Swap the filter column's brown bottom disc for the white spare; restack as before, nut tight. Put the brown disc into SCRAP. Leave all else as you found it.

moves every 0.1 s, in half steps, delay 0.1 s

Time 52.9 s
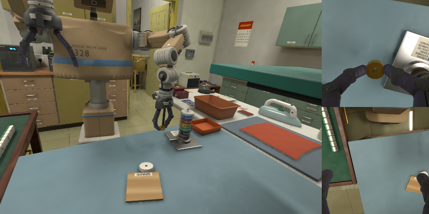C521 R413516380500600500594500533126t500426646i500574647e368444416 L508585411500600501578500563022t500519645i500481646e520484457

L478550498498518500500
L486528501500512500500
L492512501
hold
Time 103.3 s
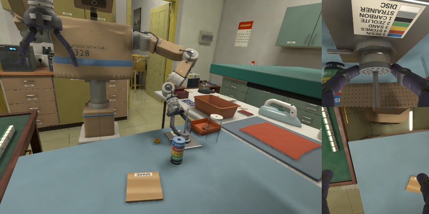C521 R412516380500600500594500533126t500426646i500574647e368444415 L536591418538571440585500553044t500530646i500470646e542510500

L498498500500496500500t500499500i500501500
L498496502500498500500t500502500i500498500
L498494502500502500500t500504500i500496500
L498484502500504500500t500511500i500490500
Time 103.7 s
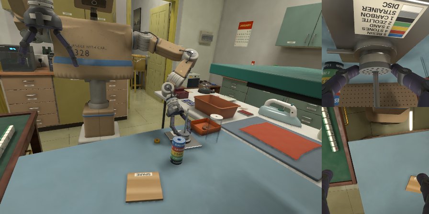C521 R412516380500600500594500533126t500426646i500574647e368444415 L536591418539571441584500554046t500531646i500469646e542510499

L494472503500504500500i500490500
L479462510498506500500t500507500i500493500
L462462521500506500500t500502500
L439476533500508500500
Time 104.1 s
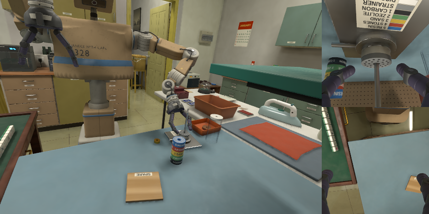C521 R413516380500600500594500534126t500426646i500574647e368444415 L534587419536571439586500552065t500541646i500460647e543508501

L425492533500508500500
L430502514500508500500
L447502485500508500500
L471502447500510500500
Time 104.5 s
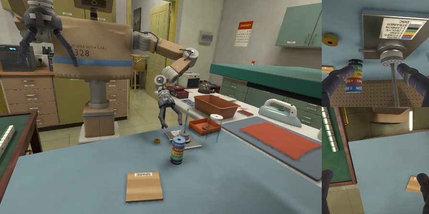C521 R412516380500600500594500533126t500426646i500574647e368444415 L521584424533571438588500547066t500542646i500459646e543509501

L492502415500510500500e484504432
L505502398500510500500e478500428
L509502394500508500500e476502432
L511512403500506500500e471510437
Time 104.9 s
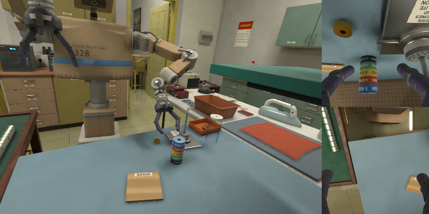C521 R412516380500600500594500533126t500426646i500574647e368444416 L518586408528571435591500541066t500542646i500459646e539511489

L513524419500506500500e471514445
L511524445
L509518471
L503510490
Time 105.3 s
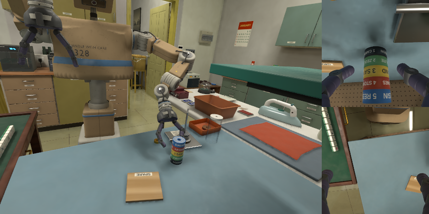C521 R412516380500600500594500534126t500426646i500574647e368444416 L521590390526571435593500537066t500542646i500459646e534513478

hold
hold
hold
hold
L503504494
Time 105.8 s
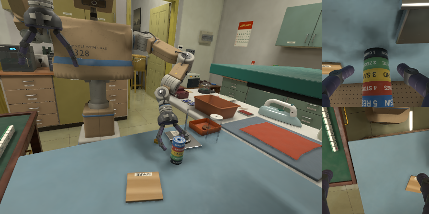C521 R412516380500600500594500533126t500426646i500574647e368444416 L521592389526571434593500537066t500542646i500459646e533514477

L505512486
L508522479
L508528473
L508524475
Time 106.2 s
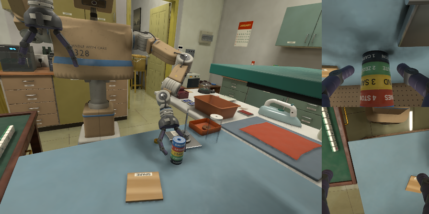C521 R412516380500600500594500533126t500426646i500574647e368444416 L523596385526571435593500537066t500542646i500459646e531516475

L506516482
L503506492
hold
hold
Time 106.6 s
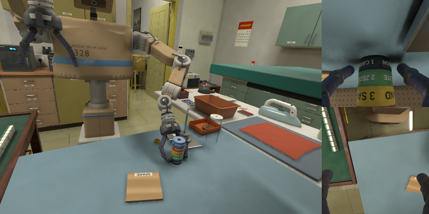C521 R412516380500600500594500534126t500426646i500574647e368444416 L525600382526571434593500537066t500542646i500459646e528518472

hold
Lt500488500i500512500
hold
Lt500488500i500512500
Lt500496499i500506499
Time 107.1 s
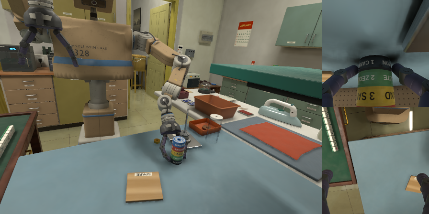C521 R412516380500600500594500533126t500426646i500574647e368444416 L524600382526571434593500537047t500532646i500468647e528518472

Lt500487496i500520494
Lt500475491i500537485
Lt500468487i500545478
hold
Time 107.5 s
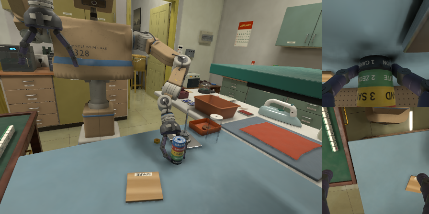C521 R412516380500600500594500533126t500426646i500574647e368444416 L524600382526571434593500537042t500529645i500471646e528518472

L496490502t500468487i500545478
L496482502t500468487
L500464504
L501446508500498500500
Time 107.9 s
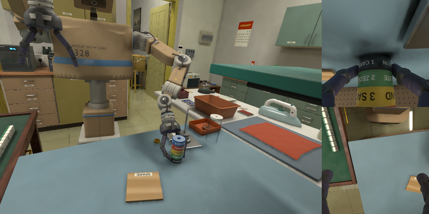C521 R412516380500600500594500533126t500426646i500574647e368444416 L524598382526571434593500537041t500529645i500471646e529518472

L503426514500496498500
L502412520500494500500e521460512
L504402524500492500500e523454514
L506400525500492500500e517452510
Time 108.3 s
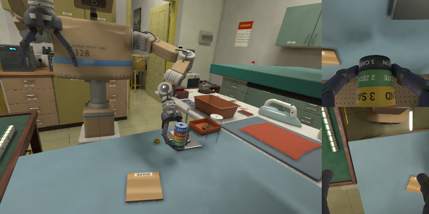C521 R413516380500600500594500533126t500426646i500574647e368444416 L525583385528571435592500540041t500529645i500471646e533511476

L506402527500492500500
L507404531500492500500
L510410543500490498500
L515422558502490498500
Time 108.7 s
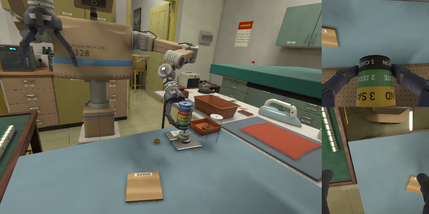C521 R412516380500600500594500533126t500426646i500574647e367444415 L527563391531570436590501545041t500529645i500471646e537502479

L521438574502490500500
L525460585502490500500
L525478585500492500500
L521488576500492500500
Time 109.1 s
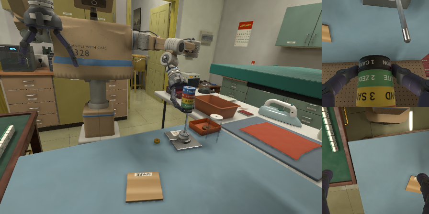C521 R412516380500600500594500534126t500426646i500574647e368444415 L531553404535571438587500550041t500529645i500471646e541495487

L515496560
L508496541
L502498522502498500500
L499496510
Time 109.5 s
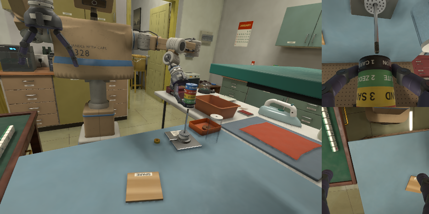C521 R412516380500600500594500533126t500426646i500574647e367444415 L535552417537570439585501553041t500529645i500471646e544495498

hold
hold
hold
L498502502
L498510502
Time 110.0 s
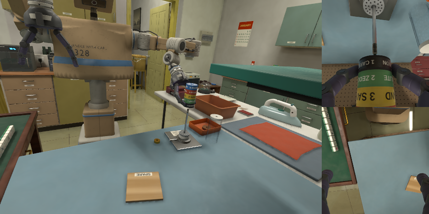C521 R412516380500600500594500533126t500426646i500574647e367444415 L536553418537571440585500553041t500529645i500471646e544494499

L498516502
L498516502
L496518502e502504502
L496522502
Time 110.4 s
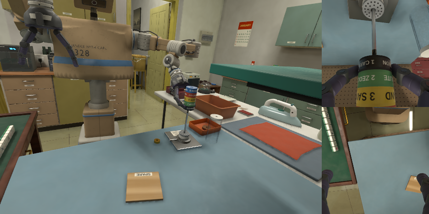C521 R412516380500600500594500533126t500426646i500574647e367444415 L536556418537571440585500553041t500529645i500471646e544496499

L496530500
L496540502
L496544502
L498546502
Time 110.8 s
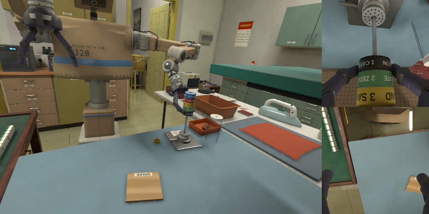C521 R412516380500600500594500533126t500426646i500574647e367444415 L536563417537571440585500553041t500529645i500471646e544499500

L496544502
L496544502
L496546502
L498548502
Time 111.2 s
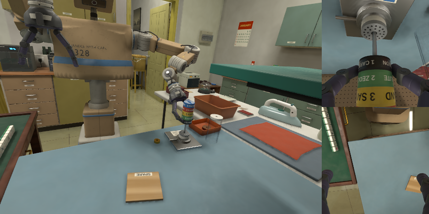C521 R412516380500600500594500533126t500426646i500574647e368444415 L536574417538571441585500553041t500529645i500471646e544504502

L498544502
L498540502
L498528502
L498516502
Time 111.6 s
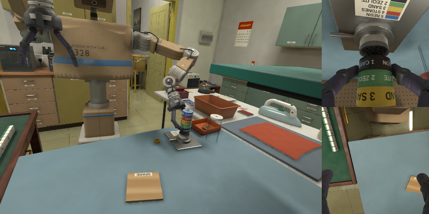C521 R412516380500600500594500533126t500426646i500574647e367444415 L536584417537571440585500553041t500529645i500471646e543509502

L496504502
hold
L496496502
hold
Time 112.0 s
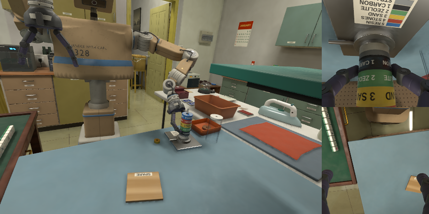C521 R412516380500600500594500533126t500426646i500574647e367444415 L536587418537571440585500553041t500529645i500471646e543510502

L498496502t500475492i500536486
L498496502500498498500t500491498i500513497
L498496502500496498500t500501500i500499500
L496496502500498500500t500503500i500497500
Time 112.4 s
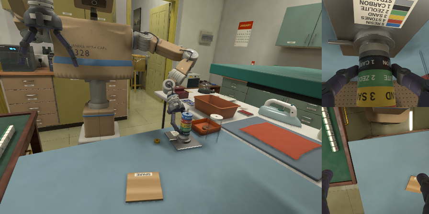C521 R412516380500600500594500533126t500426646i500574647e367444415 L536587418538571441584500554043t500530645i500470646e543510502

L496496502500502500500t500505500i500496500
L493488509t500517500i500483500
L488478521500498500500t500517500
L482470539500494500500t500512500i500488500e507484513
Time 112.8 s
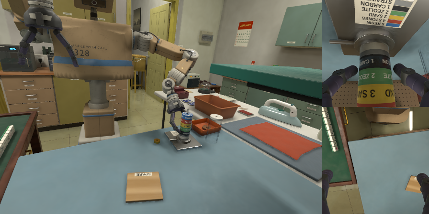C521 R412516380500600500594500533126t500426646i500574647e368444415 L535586419538571441584500554063t500540646i500461647e543510502

L481466559500490500500e506480519
L485468581500488500500
L492474594500486500500
L508478587500484500500
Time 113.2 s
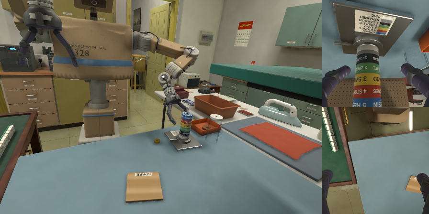C521 R412516380500600500594500533126t500426646i500574647e368444416 L532580432542571443580500560078t500548646i500453646e544506508

L529480561500484498500
L558482523500484498500
L581482491500484500500
L595484470500486500500
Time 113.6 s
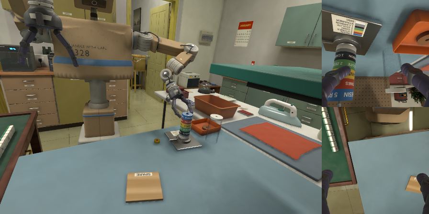C521 R412516380500600500594500533126t500426646i500574647e368444415 L541576442548570448573500568078t500548646i500453646e545502518

L598486461500486500500
L590500458500488500500
L572514460500492500500
L549520470
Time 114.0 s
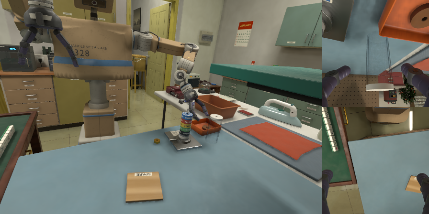C521 R413516380500600500594500534126t500426646i500574647e368444415 L559575435552571453567501574078t500548646i500453646e545500516

L526518482500498498500
L507508493
L498500498
hold
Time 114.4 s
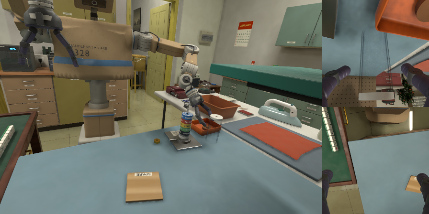C521 R412516380500600500594500533126t500426646i500574647e367444415 L567579430553571454565500576078t500548646i500453646e545502512

hold
L502504498
L509512493
L516522483
L520528478
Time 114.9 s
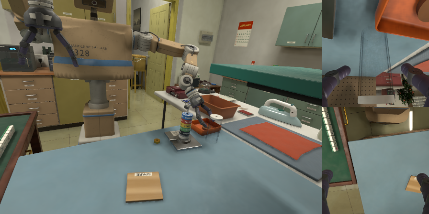C521 R412516380500600500594500533126t500426646i500574647e368444415 L568581429554571454565500576078t500548646i500453646e545503511

L518524482e497512472
L513516489e498506478
L505504494
L500500500
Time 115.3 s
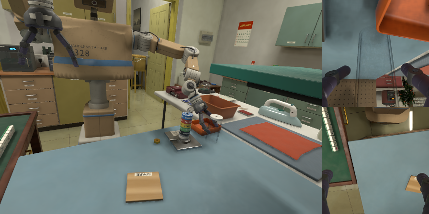C521 R413516380500600500594500533126t500426646i500574647e368444415 L572586425553571454565500576078t500548646i500453646e544506507

hold
hold
Lt500493500i500506500
Lt500487500i500513500
hold
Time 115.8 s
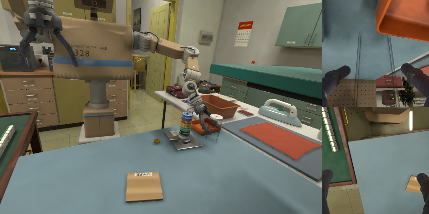C521 R412516380500600500594500533126t500426646i500574647e368444416 L572587425554571454565500576077t500547646i500454646e544506506

Lt500499500i500502500
Lt500494499i500510499
Lt500486497i500521495
Lt500476494i500534490
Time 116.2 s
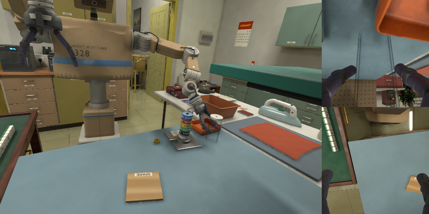C521 R412516380500600500594500533126t500426646i500574647e368444416 L572587425554571454565500576059t500538646i500463646e544506506

hold
L498494502t500476494i500533490
L496486502
L496474502
L490454499500504500500
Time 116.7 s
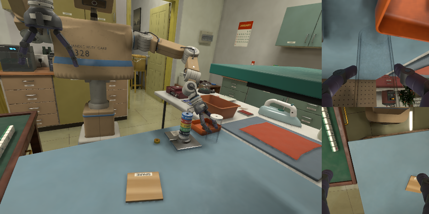C521 R413516380500600500594500533126t500426646i500574647e368444416 L572586425554571454565500576053t500535645i500466646e544505507

L482434498500506500500
L470420497500508500500
L462410495500510500500
L461406492500512500500
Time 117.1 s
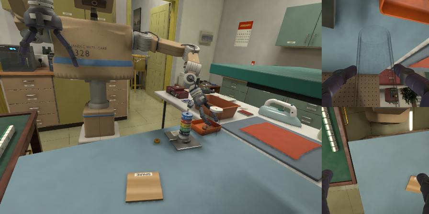C521 R412516380500600500594500533126t500426646i500574647e367444416 L569575425552571452568500573053t500535645i500466646e545501510

L461404492500514500500
L458404494500514500500
L456408494500512500500
L451414492500512500500
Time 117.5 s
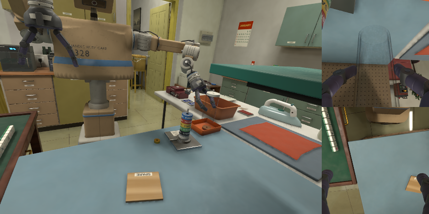C521 R412516380500600500594500533126t500426646i500574647e368444416 L561556423547571447575500566053t500535645i500466646e546495512

L441422489502514500500e499474466
L427446485502514500500e498470456
L417470485500512500500e495466449
L421486485500510500500e493468449
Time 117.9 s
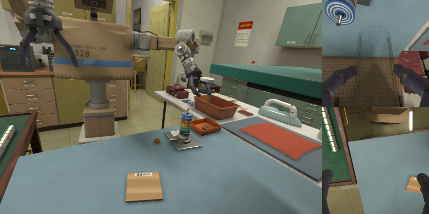C521 R412516380500600500594500533126t500426646i500574647e368444416 L552542421542571443580500560053t500535645i500466646e545490506

L435498490500508500500e492474455
L460518494500506500500e496492474
L478532500e499502486
L490532501e498504498
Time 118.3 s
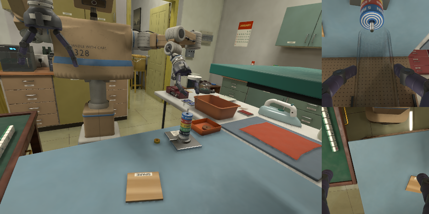C521 R412516380500600500594500534126t500426646i500574647e368444415 L537542418538570440584500554053t500535645i500466646e544485498

L496522502e500502500
L498510502e502504498
hold
hold
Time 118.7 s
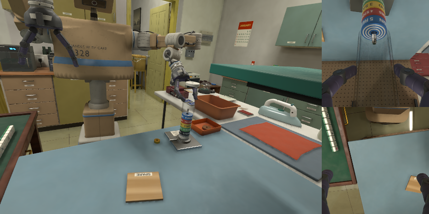C521 R413516380500600500594500533126t500426646i500574647e368444416 L536547418538571440585500553053t500535645i500466646e544486498

hold
L496502502
L496508502
L496512504
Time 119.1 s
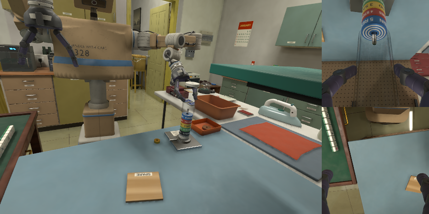C521 R412516380500600500594500533126t500426646i500574647e368444415 L536548418538571440585500553053t500535645i500466646e544486498

L496512504
L494512501
L494510501
L496504502
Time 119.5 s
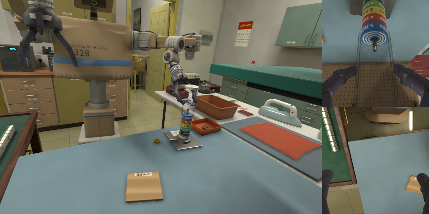C521 R412516380500600500594500533126t500426646i500574647e368444415 L536551418538571440585500553053t500535645i500466646e544488498

hold
hold
hold
L496502502
